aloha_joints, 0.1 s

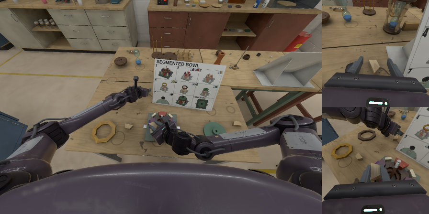R joints 55 45 -111 134 24 -53 -128, 363 37 121, 61 55 -57, 67 -74 0, 26. L joints 43 39 -66 86 -10 -33 -111, 675 116 67, 79 -24 -57, -29 -96 0, 71. Torso joints 745. Base. Head 0 56. Camera 126 0 643, 56 0 -83, 0 -100 0
[0.757, 0.672, -1.153, 1.501, -0.176, -0.571, -1.942, 0.64, 0.964, 0.791, -1.937, 2.333, 0.412, -0.920, -2.232, 0.23, 0.745, 0.000, 0.000, 0.000, 0.000, 0.977]

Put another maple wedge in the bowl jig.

[0.758, 0.672, -1.153, 1.501, -0.175, -0.570, -1.942, 0.64, 0.956, 0.787, -1.952, 2.322, 0.445, -0.907, -2.256, 0.00, 0.745, 0.000, 0.000, 0.000, -0.002, 0.977]
